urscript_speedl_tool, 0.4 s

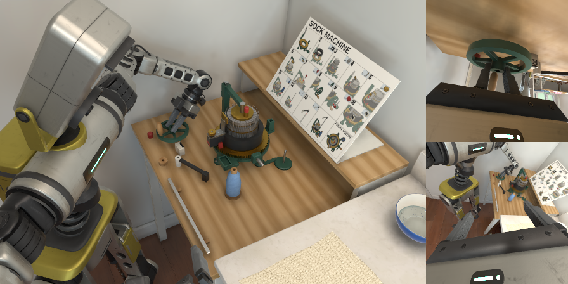R -73 592 307, -13 48 87, 78 -49 39, 110. L -157 1000 1121, -55 72 -42, 56 -5 -82, 28. Base. Camera 1061, 0 69 72, 100 0 0

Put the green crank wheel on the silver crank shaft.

speedl(in_tool([0.000, 0.000, 0.000, 0.00, 0.00, 0.00]), a=5) # right
rq_move(0) # right
speedl(in_tool([-0.137, 0.204, 0.044, -0.31, 0.07, 0.06]), a=5) # left
rq_move(255) # left
set_base([0.000, 0.000, 0.000])
